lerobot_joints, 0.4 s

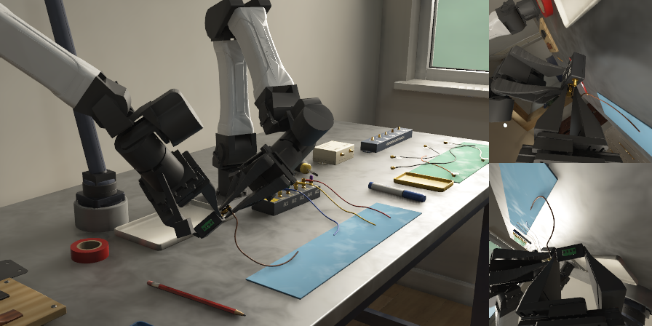R joints 49 -3 129 21 61 -97, 275 13 69, -5 68 -73, -44 -67 -59, 45. L joints 20 -5 145 -3 32 12, 269 67 76, 6 -92 -38, 57 35 -75, 13. Camera 920 -605 417, -65 71 -27, 74 67 0
{"right_j1.pos": 48.7, "right_j2.pos": -2.7, "right_j3.pos": 129.1, "right_j4.pos": 20.9, "right_j5.pos": 60.9, "right_j6.pos": -97.3, "right_grip.pos": 59, "left_j1.pos": 19.5, "left_j2.pos": -5.3, "left_j3.pos": 145.2, "left_j4.pos": -3.2, "left_j5.pos": 31.8, "left_j6.pos": 12.1, "left_grip.pos": 18}

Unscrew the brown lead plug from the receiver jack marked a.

{"right_j1.pos": 48.7, "right_j2.pos": -2.7, "right_j3.pos": 129.1, "right_j4.pos": 20.8, "right_j5.pos": 60.9, "right_j6.pos": -97.3, "right_grip.pos": 46, "left_j1.pos": 19.8, "left_j2.pos": -6.3, "left_j3.pos": 145.0, "left_j4.pos": -1.7, "left_j5.pos": 33.7, "left_j6.pos": 14.5, "left_grip.pos": 8}
